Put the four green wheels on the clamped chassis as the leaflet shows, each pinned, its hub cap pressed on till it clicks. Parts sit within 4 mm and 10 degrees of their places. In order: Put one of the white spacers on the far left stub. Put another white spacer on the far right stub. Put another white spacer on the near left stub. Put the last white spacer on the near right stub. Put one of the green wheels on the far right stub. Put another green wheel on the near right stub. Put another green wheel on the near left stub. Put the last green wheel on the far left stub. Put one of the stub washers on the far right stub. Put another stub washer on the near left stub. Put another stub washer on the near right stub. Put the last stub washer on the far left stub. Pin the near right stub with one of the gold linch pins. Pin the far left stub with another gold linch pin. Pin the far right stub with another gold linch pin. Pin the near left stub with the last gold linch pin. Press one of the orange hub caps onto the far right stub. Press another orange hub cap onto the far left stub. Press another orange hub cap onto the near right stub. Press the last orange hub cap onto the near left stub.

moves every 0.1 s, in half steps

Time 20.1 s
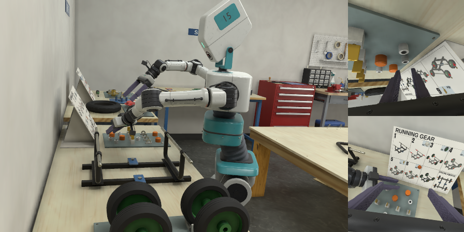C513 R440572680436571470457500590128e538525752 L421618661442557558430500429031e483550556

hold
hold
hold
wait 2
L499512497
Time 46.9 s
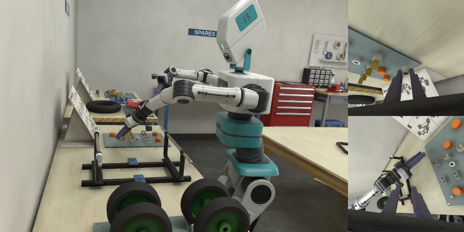C513 R480570660472554421522584550031e559540757 L438616636444572541452512413021e514539554

L547470407517480480500
L544472405520476475500
L540474403522470471500e539476405
L539474402524466468500e545478410
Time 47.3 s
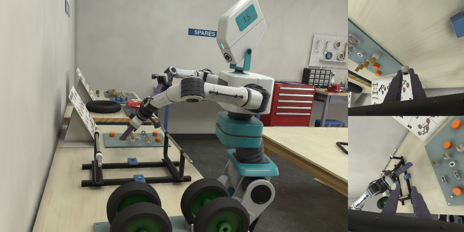C513 R480570660472554421522584549031e559540757 L447610614449575542475534409021e521533531

L536476398526462465500e550488414
L532478398530458462500e555496417
L529480398531456460500e559504423
L526482396532452459500e558510432
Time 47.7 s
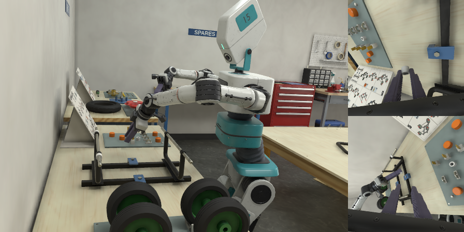C513 R480571660472554421523584549031e559540757 L454605592457579544517555418021e533532513

L524482395533450457500e558512439
L524486395533450457500e559514445
L524488395532452456500e557516453
L526490396530452458500e552512461
